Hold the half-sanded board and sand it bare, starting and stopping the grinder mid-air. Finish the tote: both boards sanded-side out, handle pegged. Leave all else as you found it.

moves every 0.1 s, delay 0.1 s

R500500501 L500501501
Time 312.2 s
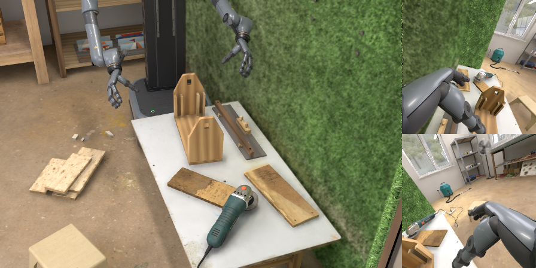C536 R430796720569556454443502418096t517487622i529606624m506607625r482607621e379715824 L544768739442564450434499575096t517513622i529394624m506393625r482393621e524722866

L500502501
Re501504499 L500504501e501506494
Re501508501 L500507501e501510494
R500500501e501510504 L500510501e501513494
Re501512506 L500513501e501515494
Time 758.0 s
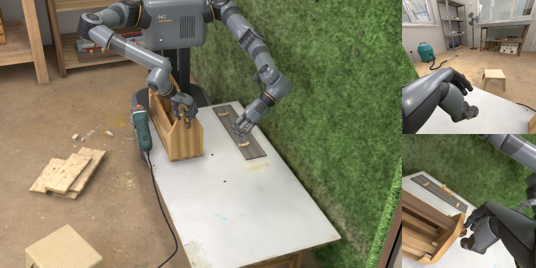C536 R493795679502600500598498522026t517525624i525565623m506569625r487540567e399713714 L544778641447583516538506592036t517480624i526427625m506427625r485426621e564740742

Ri501509503
Ri501510503
hold
Ri501511503
R498511500i501512503
R498499500e502492501
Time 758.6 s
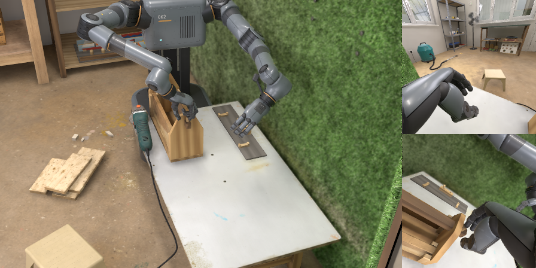C536 R493795679502600500598498522026t517525624i525566624m506569625r487540567e399713714 L544778641447583516538506592036t517480624i526427625m506427625r485426621e564740742

R499485501i501512503
R501472501
R502465502499501501500t500498500i500497499m500502500
R511473511500501502500t500497500i500495498m500503500
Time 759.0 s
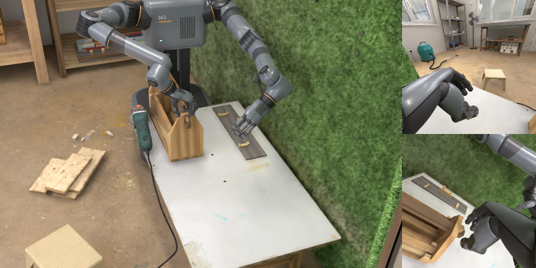C536 R492789679501600500598499522032t517525624i526578627m506569625r487540567e398709715 L545779641447583517538506592036t517480624i526427625m506427625r485426621e564740742

R522484520500502503500i500495498e513481500
R533496529500503504500t500498500e523480497 L500501500
R538504535500504505500e531482495
R540510537501505505500e536483495
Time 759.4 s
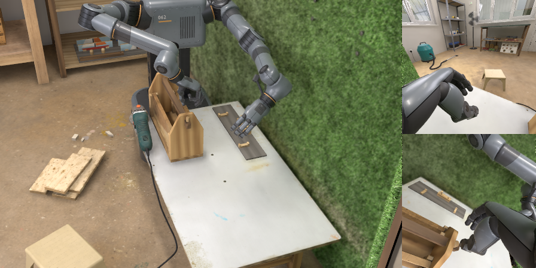C536 R501781687496600500598504519033t517522624i526572625m506572625r487540567e403702715 L545778641447583517538506592036t517480624i526427625m506427625r485426621e564740742

R540512537501505504500e541483496
R539514537500503503500e544486498
R538517536500502502500e545488501
R536521536e547491503
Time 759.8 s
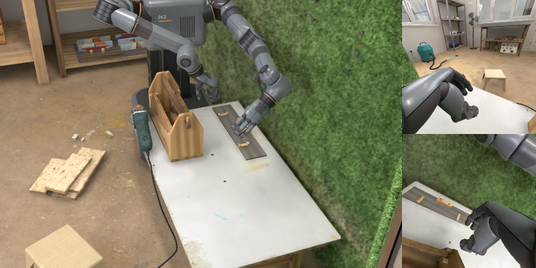C536 R517786703489599502599510513034t517522624i526572625m506572625r487540567e421695714 L545778641447583517538506592036t517480624i526427625m506427625r485426621e564740742

R534524535e549493506
R532527534e551495510
R532530533500499498500e554497514
R530532531500498497500e544509509
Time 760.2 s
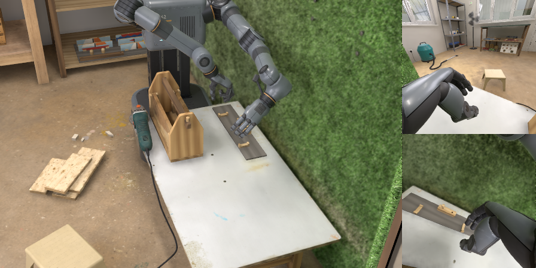C536 R532796718488599502599512512034t517522624i526572625m506572625r487540567e442692716 L544778641447583517538506592036t517480624i526427625m506427625r485426621e564740742

R527533530500497497500e526532495
R525535530500496496500e511554484
R526535529499496495500e506562484
R526537529499497495500
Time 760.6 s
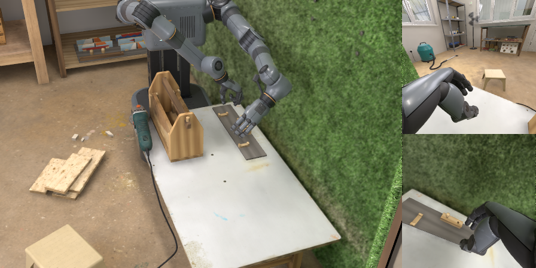C536 R544810732491600501598508517034t517522624i526572625m506572625r487540567e456703716 L545778641447583517538506592036t517480624i526427625m506427625r485426621e564740742

R527538530500497495500
R527537529500496495500
R525535527499496496500
R517524518499498497500
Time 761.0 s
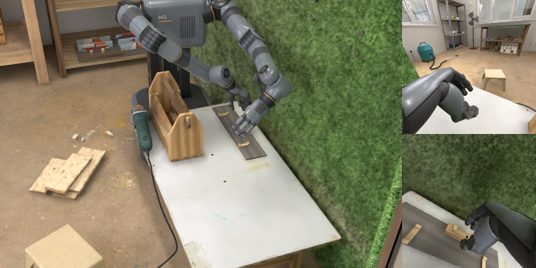C536 R555826745497600501597503522034t517522624i526572625m506572625r487540567e462728715 L545778641447583517538506592036t517480624i526427625m506427625r485426621e564740742

R507509506
hold
hold
hold
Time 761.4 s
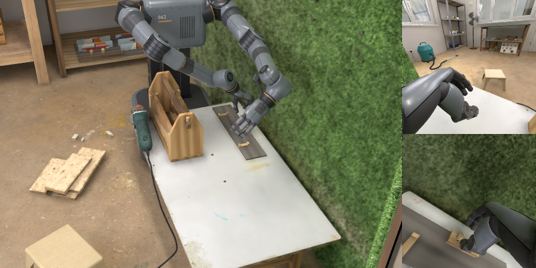C536 R560832750500600500597500524034t517522624i526572625m506572625r487540567e464736718 L544778641447583517538506592036t517480624i526427625m506427625r485426621e564740742

hold
R499508501
R499516503
R500520503500499500500
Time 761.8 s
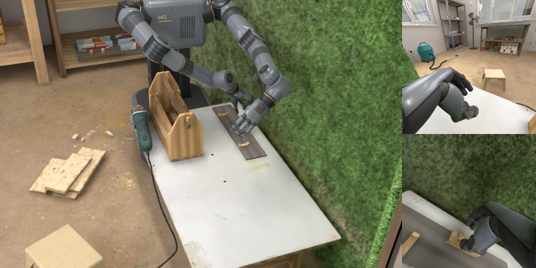C536 R559834751500600500597500524034t517522624i526572625m506572625r487540567e464738718 L544778641447583517538506592036t517480624i526427625m506427625r485426621e564740742

R500518501
R500511500
hold
hold
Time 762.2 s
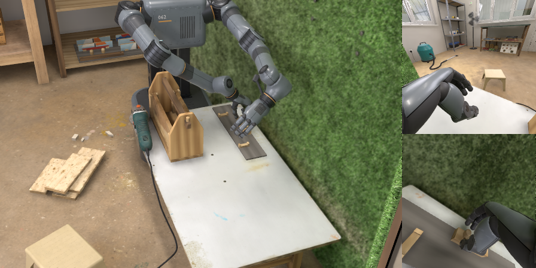C536 R559840751500600500597500525034t517522624i526572625m506572625r487540567e464744720 L544778641447583517538506592036t517480624i526427625m506427625r485426621e564740742

R500500500t500504500i500497500m500496500
Rt500506500i500495500m500494500
hold
Rt500505500i500495500m500494500
Rt500504500i500495500m500494500
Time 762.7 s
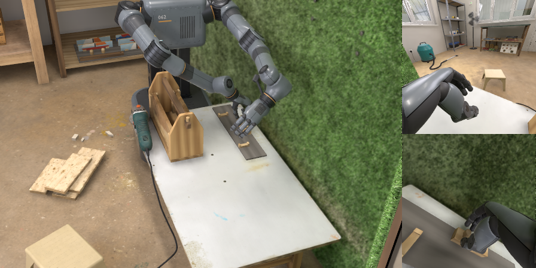C536 R559840751500600500597500525024t517527624i525568625m506567625r487540567e464744720 L545778641447583517538506592036t517480624i526427625m506427625r485426621e564740742

Rt500504500i500495500m500494500
Rt500505500i499495500m500494500
Rt500505500i499495500m500494500
Rt500505500i499495500m500494500
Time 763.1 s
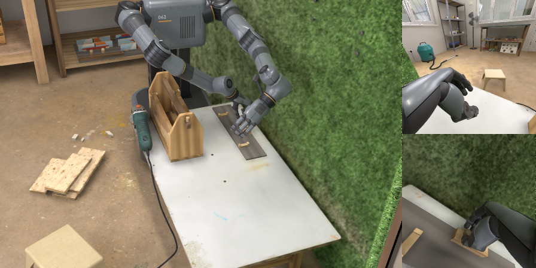C536 R559840751500600500597500525013t517531624i525563625m506560625r487540567e464744720 L545778641447583517538506592036t517480624i526427625m506427625r485426621e564740742

Rt500500499i499494500m500499499
Rt500504498i500498499m500497498
Rt501511497i500496498m500494497r500500498
Rt502516496i500496498m500493497r500500497
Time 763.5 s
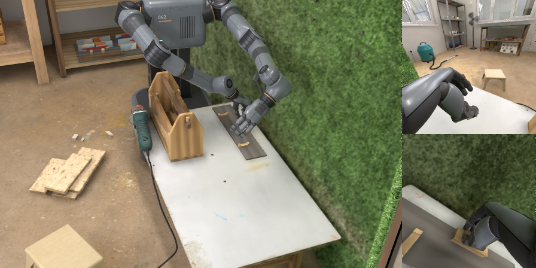C536 R559840751500600500597500525010t517532624i524558625m506557625r487540567e464744720 L545778641447583517538506592036t517480624i526427625m506427625r485426621e564740742

Rt502514496
Rt501513496i500494498r500500497
Rr500500497
hold
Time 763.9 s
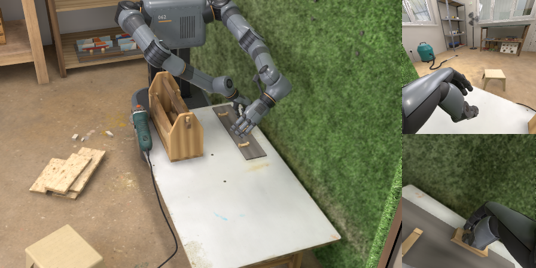C536 R559840751500600500597500525007t517534623i525559625m506557625r487540564e464744720 L545778641447583517538506592036t517480624i526427625m506427625r485426621e564740742

Rr500500497
hold
hold
Rr500501497
hold
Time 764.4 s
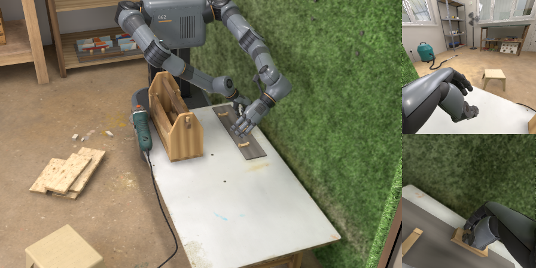C536 R559840751500600500597500525007t517534623i525559625m506557625r487540560e464744720 L545778641447583517538506592036t517480624i526427625m506427625r485426621e564740742

hold
hold
Rr500501499
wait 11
R500499500 L500499500
R500496500e500495500 L500496500e500495500
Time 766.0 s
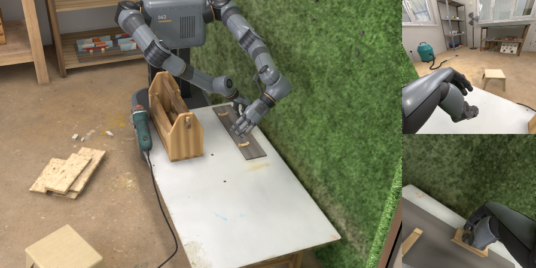C536 R559840751500600500597500525007t517534623i525559625m506557625r486542556e464744720 L545778641447583517538506592036t517480624i526427625m506427625r485426621e564740742

R500491500e500491500 L500491500e500490500
R500486500e500486500 L500485500e500486500
R500482500e499483500 L500482501e500484500
R500478500e499479500 L500479500e500480500
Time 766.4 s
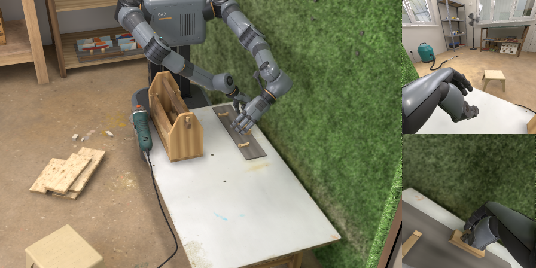C536 R559836751500600500597500525007t517534623i525559625m506557625r486542556e464740720 L545774641447583517538506592036t517480624i526427625m506427625r485426621e564736742

R500475500e500475499 L499475500e501478500
R500476500e500476499 L500475500e502479501
R500480500e500480500 L500480501e501481500
R500480500e499480500 L500480500e500480500
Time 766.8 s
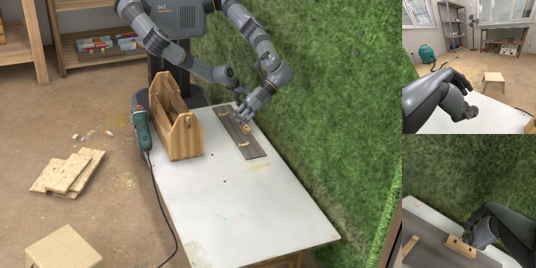C536 R559826751500600500597500525007t517534623i525559625m506557625r486542556e464731719 L545763641447583517538506592036t517480624i526427625m506427625r485426621e564727742

R500481500e500480500 L499481500e499480500
R500478500e500478500 L500478500e500479500
R500479500e500479500 L500479500e500479500
R500480500e499480500 L500480500e500480500
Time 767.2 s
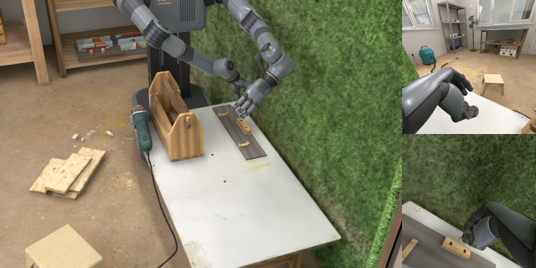C536 R560817751500600500597500525007t517534623i525559625m506557625r486542556e464722719 L545755641447583517538506592036t517480624i526427625m506427625r485426621e564719742

R499480500e499480500 L500480500e500480500
R500480500e500480500 L499480500e500480500
R500480500e500480500 L500480500e500481500
R500482500e500482500 L500482500e500482500
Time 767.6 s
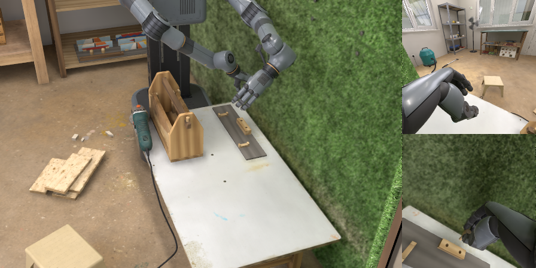C536 R559808751500600500597500525007t517534623i525559625m506557625r486542556e464713719 L544746641447583517538506592036t517480624i526427625m506427625r485426621e564710742

R500483500e500483500 L500483500e500483500
R500484500e500484500 L500484500e500484500
R500484500e500484500 L500484501e500484500
R500482500e500482500 L500482501e500482500
